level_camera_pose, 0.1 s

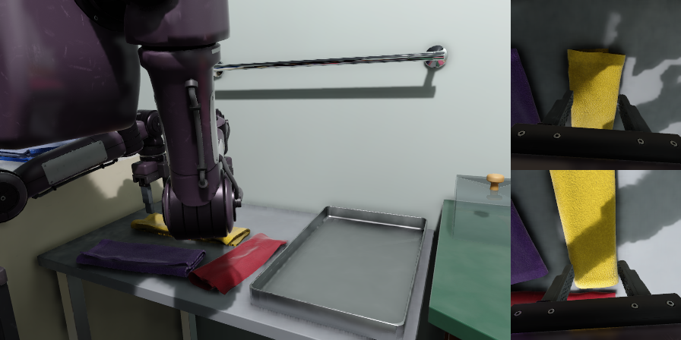R -106 314 860, 2 100 5, 44 -5 89, 64. L -260 314 929, 2 100 4, 45 -5 89, 64. Base. Camera 1104, -1 25 97, 100 4 0
R473578465502600505544495589064 L435579482502600504545495589064 B500500500

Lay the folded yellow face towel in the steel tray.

R474582465500600501545499590061 L435582483500600500545500589061
